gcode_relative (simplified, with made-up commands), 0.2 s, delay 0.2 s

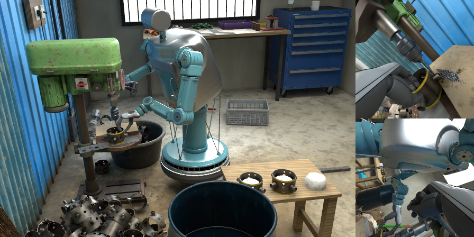R 313 -248 206, 48 71 -51, -29 68 68, 0, tips 14 54 119, 23 47 125, 5 38 120. L 469 -67 70, 38 -7 -92, -91 19 -38, 17, tips 15 -31 124, 21 -62 125, 4 -63 125. Base. Camera 1140 1700 897, -47 -79 -38, -85 52 -4

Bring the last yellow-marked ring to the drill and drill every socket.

T2 G91 G1 X10.4 Y11.9 Z-0.7 A0.0 B0.2 C-18.9 S16.3
